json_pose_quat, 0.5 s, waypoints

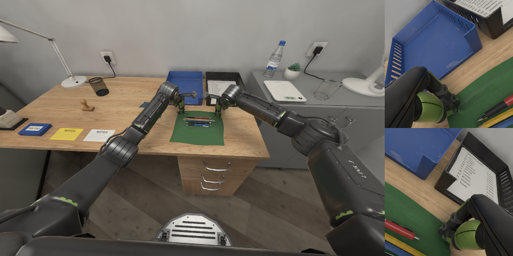R 658 -112 745, 1 5 -100, 100 -3 0, 0, tips 14 43 124, 23 45 124, 5 49 125, -10 42 56, -22 41 51. L 669 96 745, 0 -4 -100, -100 4 -1, 0, tips 15 -41 125, 24 -46 124, 6 -49 125, -10 -42 57, -22 -41 51. Base. Camera 100 4 1231, 67 3 -74, 5 -100 0
{"right": {"position": [0.658, -0.112, 0.745], "rotation": [0.014, -0.717, -0.697, -0.018], "gripper": 0.000, "thumb": [0.014, 0.043, 0.124], "index": [0.023, 0.045, 0.124], "middle": [0.005, 0.049, 0.125], "ring": [-0.010, 0.042, 0.056], "little": [-0.022, 0.041, 0.051]}, "left": {"position": [0.669, 0.096, 0.745], "rotation": [0.012, 0.691, -0.723, 0.015], "gripper": 0.000, "thumb": [0.015, -0.041, 0.125], "index": [0.024, -0.046, 0.124], "middle": [0.006, -0.049, 0.125], "ring": [-0.010, -0.042, 0.057], "little": [-0.022, -0.041, 0.051]}, "base": [0.000, 0.000, 0.000]}

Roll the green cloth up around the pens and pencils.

{"right": {"position": [0.655, -0.115, 0.754], "rotation": [0.016, -0.718, -0.696, -0.015], "thumb": [0.019, 0.075, 0.108], "index": [0.018, 0.032, 0.118], "middle": [0.005, 0.034, 0.117], "ring": [-0.010, 0.043, 0.056], "little": [-0.021, 0.041, 0.051]}, "left": {"position": [0.666, 0.098, 0.754], "rotation": [0.014, 0.692, -0.722, 0.012], "thumb": [0.019, -0.075, 0.109], "index": [0.018, -0.032, 0.118], "middle": [0.004, -0.035, 0.117], "ring": [-0.010, -0.043, 0.056], "little": [-0.021, -0.042, 0.051]}}
